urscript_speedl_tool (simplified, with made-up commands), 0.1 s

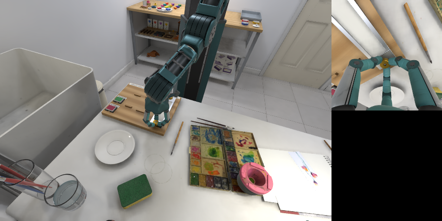R -14 498 409, -1 100 -1, 7 -1 -100, 18, tips 0 -21 152, 11 7 150, -16 9 152. Base. Camera 539, 4 72 69, 100 -5 0

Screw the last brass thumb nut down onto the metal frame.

speedl(in_tool([0.000, -0.005, 0.000, -0.03, -0.01, 2.05]), a=5)
rq_move(250)
set_thumb([0.000, 0.000, 0.000])
set_index([0.000, 0.000, 0.000])
set_middle([0.000, 0.000, 0.000])
set_base([0.000, 0.000, 0.00])
